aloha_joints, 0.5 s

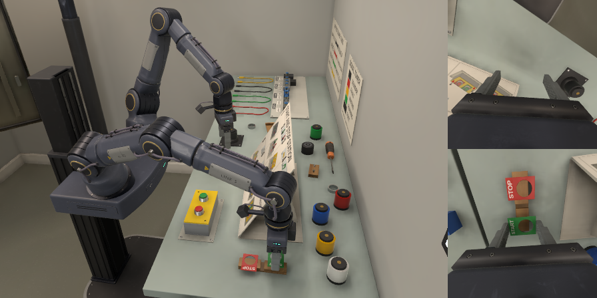R joints 10 62 -10 38 -11 76 -15, 651 -370 53, 0 0 -100, -5 100 0, 55. L joints -31 28 -15 106 -15 53 53, 421 108 120, 0 0 -100, -42 91 0, 88. Torso joints 520. Base. Camera 669 -996 769, -19 83 -52, 98 20 -4
[-0.546, 0.489, -0.255, 1.858, -0.267, 0.930, 0.921, 0.80, 0.175, 1.080, -0.178, 0.655, -0.185, 1.331, -0.261, 0.50, 0.520, 0.000, 0.000, 0.000]

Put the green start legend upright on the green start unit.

[-0.546, 0.489, -0.255, 1.859, -0.267, 0.929, 0.921, 0.80, 0.191, 0.917, -0.141, 0.765, -0.227, 1.375, -0.561, 0.45, 0.520, 0.000, 0.000, 0.000]
